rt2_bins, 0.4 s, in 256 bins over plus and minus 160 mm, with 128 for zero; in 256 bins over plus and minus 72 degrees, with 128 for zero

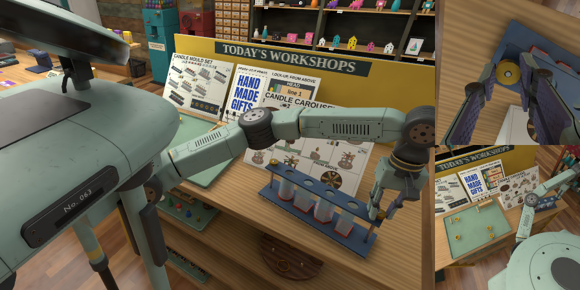R 462 -590 147, 0 0 -100, -21 98 0, 27. Base. Camera -120 -442 652, 72 40 -56, 48 -88 -2

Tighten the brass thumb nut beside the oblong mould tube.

0 128 128 128 128 128 45 219 128 128 128
